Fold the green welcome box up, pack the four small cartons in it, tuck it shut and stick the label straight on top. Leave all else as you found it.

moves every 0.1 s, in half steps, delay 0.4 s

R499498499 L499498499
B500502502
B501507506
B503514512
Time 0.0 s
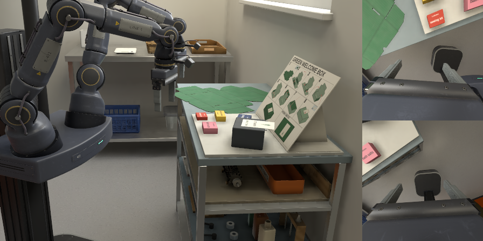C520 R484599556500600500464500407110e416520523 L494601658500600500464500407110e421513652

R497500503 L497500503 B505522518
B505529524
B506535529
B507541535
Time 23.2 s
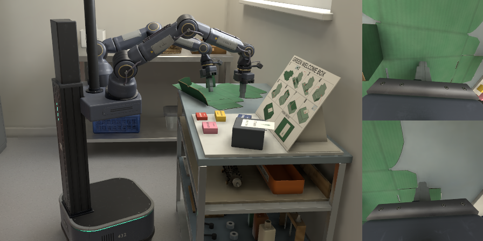C520 R575633705500600500544500410000e504546690 L541639751515594469542465416000e461566798

R497534500
R496520504
R493508510
R490500513
R490498513
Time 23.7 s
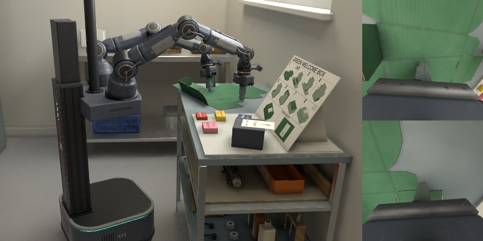C520 R575638705500600500544500410000e505548690 L541639751515594469542465416000e461566798

R495494509
R497484506
R496470507
R492458514
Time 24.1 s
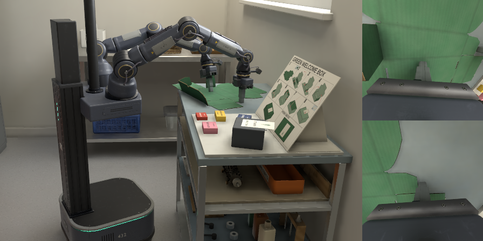C520 R575640706500600500544500410000e505548691 L541639751515594469542465416000e461566798

R489450520
R482448533504500501500
R477452544507500504500
R470470557513500507500
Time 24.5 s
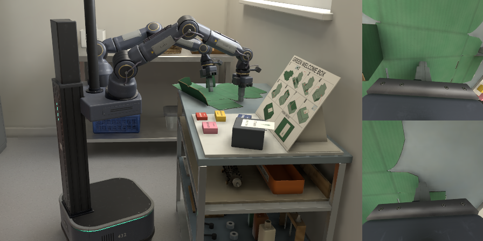C520 R574638707500600500544500410000e504547691 L541639751515594469542466416000e461566798

R466492565517500508500
R469510562519500509500
R472524556519500509500
R474534547517500508500
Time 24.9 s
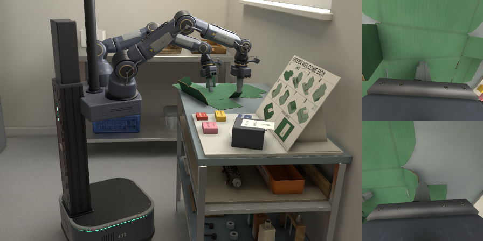C520 R572627713499600502544502410000e501542692 L541639752515594469542466416000e461566798

R478540537514500505500
R487540526509500503500
R491532516
R493522507
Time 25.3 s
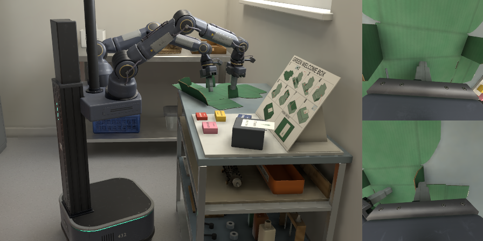C520 R565629726492599515543517411000e501542693 L541639752515594469542466416000e461566798

R496510504
hold
R497500500
R498482496
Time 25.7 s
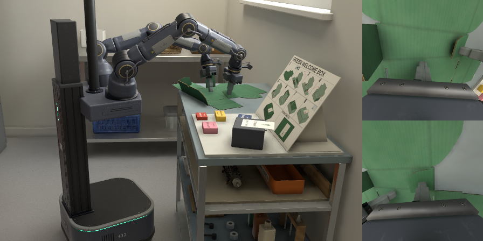C520 R562637732490597522543524413000e503545693 L541639752515594469542466416000e461566798

R503462489
R511446477493500496500
R517442461484500493500
R524452446480500492500
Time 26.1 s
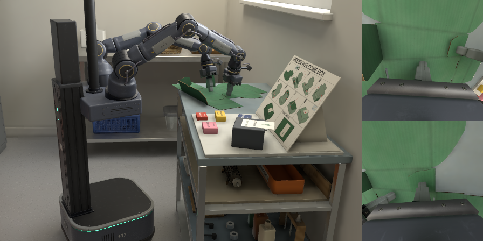C520 R562638732490597522543524413000e503546693 L541639752515594469542466416000e461566798

R528466438480500492500
R517466464483500498500
R504460498485500507500
R496474521483498517500
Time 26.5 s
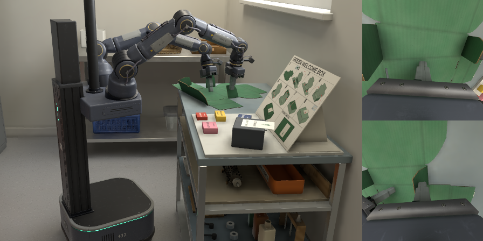C520 R565627726493599514544516411000e501542693 L541639752515594469542466416000e461566798

R495492528479498522500
R494500527481500520500
R493500521485500516500
R495498511492500509500
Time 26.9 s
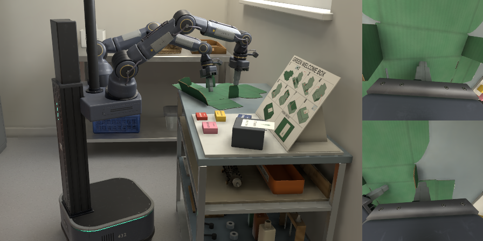C520 R569620720491600502544505410000e501542695 L541639752515594469542466416000e461566798

hold
R496498499500500500500
hold
hold
